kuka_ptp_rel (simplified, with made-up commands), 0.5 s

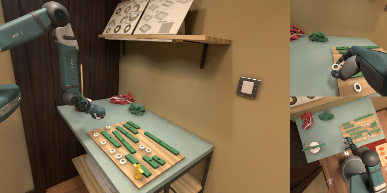R joints -26 50 130 -48 47, 484 246 88, 9 54 -84, 99 -17 0, 13, tips 15 27 124, 15 65 125, 6 43 67. Torso joints 756. Base. Camera 413 -659 520, 35 88 -30, 93 -35 8

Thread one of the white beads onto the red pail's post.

PTP_REL {A1 -8.86, A2 -13.17, A3 -0.47, A4 13.57, A5 -0.21}
GRIP(0.0)
SET_thumb({thumb_x 0.5, thumb_y 4.6, thumb_z -0.9})
SET_index({index_x 0.5, index_y -5.5, index_z -1.0})
SET_middle({middle_x 0.1, middle_y 1.5, middle_z -2.8})
